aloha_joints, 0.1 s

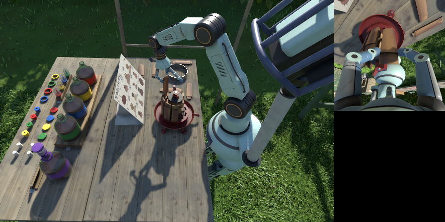R joints 38 26 97 2 67 115, 342 -280 283, -23 13 -96, -88 -44 15, 99, tips 0 -31 147, 24 15 147, -98 57 127. Torso joints 300. Base. Camera 337 651 1165, 0 -61 -79, -100 -3 3
[0.661, 0.455, 1.697, 0.028, 1.169, 2.014, 0.70, 0.000, -0.031, 0.147, 0.024, 0.015, 0.147, -0.098, 0.057, 0.127, 0.300, 0.000, 0.000, 0.000]

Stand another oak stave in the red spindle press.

[0.682, 0.501, 1.724, 0.106, 1.133, 2.163, 0.59, 0.000, -0.028, 0.147, 0.020, 0.011, 0.146, -0.097, 0.057, 0.127, 0.300, 0.000, 0.000, 0.000]
